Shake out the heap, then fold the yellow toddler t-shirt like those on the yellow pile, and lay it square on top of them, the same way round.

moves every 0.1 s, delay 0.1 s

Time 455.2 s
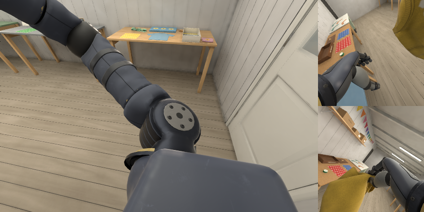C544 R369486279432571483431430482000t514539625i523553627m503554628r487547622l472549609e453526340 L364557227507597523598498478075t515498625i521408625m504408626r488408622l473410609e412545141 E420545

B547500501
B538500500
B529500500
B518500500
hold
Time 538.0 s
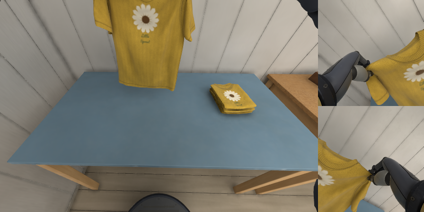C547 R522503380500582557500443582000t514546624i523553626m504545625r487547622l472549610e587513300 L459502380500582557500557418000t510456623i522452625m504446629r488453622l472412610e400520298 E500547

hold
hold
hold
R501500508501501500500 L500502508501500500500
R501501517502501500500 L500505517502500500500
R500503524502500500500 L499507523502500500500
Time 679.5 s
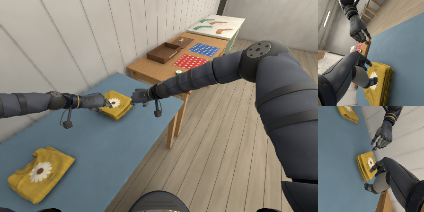C548 R472621362484590540401483500024t515519625i515574625m507543574r490541566l478539560e560534315 L427621356504590543405517472025t515481624i515426626m506457574r490460566l478461560e370538273 E500548

B538500501
B549500500
B554500499
B552500499
B544500500
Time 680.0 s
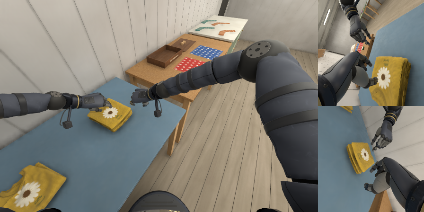C548 R472622362484590540401483500024t515519625i515574625m507543574r490541566l478539560e560534311 L427622355504590543405517472025t515481624i515426626m506457574r490460566l478461560e370538269 E500548

B532500500
B516500500
B504500503
B500500511
B501500521
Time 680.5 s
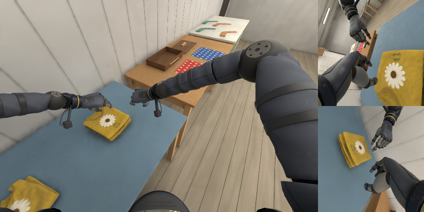C548 R472621362484590540401483500024t515519625i515574625m507543574r490541566l478539560e560534314 L427621356504590543405517472025t515481624i515426626m506457574r490460566l478461560e370538273 E500548

R499500500 L499500500500499500500 B501500531
R498502502 L498502501 B502500540
B502500548
R499499498 L499499498 B502500555
L499499498 B503500561
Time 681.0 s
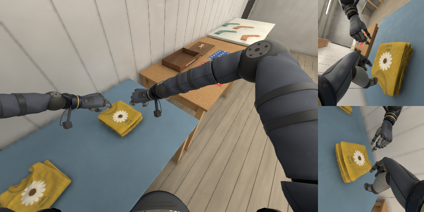C548 R472622362484590540401483500024t515519625i515574625m507543574r490541566l478539560e562534313 L427621355503590543406517472025t515481624i515426626m506457574r490460566l478461560e371538275 E500548

R499499499 B503500567
B503500572
R499500500500499500500 B504500576
B504500579
B504500581
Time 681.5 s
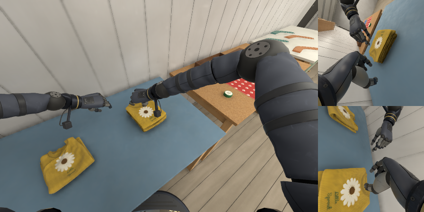C548 R472621362484590540401483499024t515519625i515574625m507543574r490541566l478539560e563534313 L427621355503590543406517472025t515481624i515426626m506457574r490460566l478461560e372538276 E500548

L500499499 B504500581
B504500581
B503500579
B503500576
B503500572
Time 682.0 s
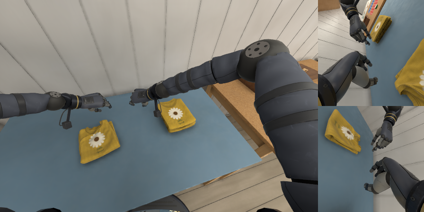C548 R472621362484590540401483499024t515519625i515574625m507543574r490541566l478539560e562534313 L427621355503590543406517472025t515481624i515426626m506457574r490460566l478461560e372538276 E500548

R501500500 B503500568
B503500561
B503500554
L501500500 B503500546
B502500539
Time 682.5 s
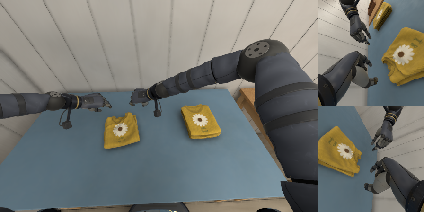C548 R472621362484590540401483499024t515519625i515574625m507543574r490541566l478539560e561534314 L427621355503590543406517472025t515481624i515426626m506457574r490460566l478461560e371538274 E500548

R502500500 B501500530
L502500500 B501500520
B501500510
R502500500500501501500 L502499501
hold
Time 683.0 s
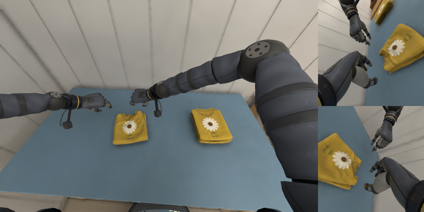C548 R472621362484590540401483499024t515519625i515574625m507543574r490541566l478539560e560534315 L427621356503590543406517472025t515481624i515426626m506457574r490460566l478461560e370538273 E500548

R501499500500500500500
L500500500
hold
hold
hold
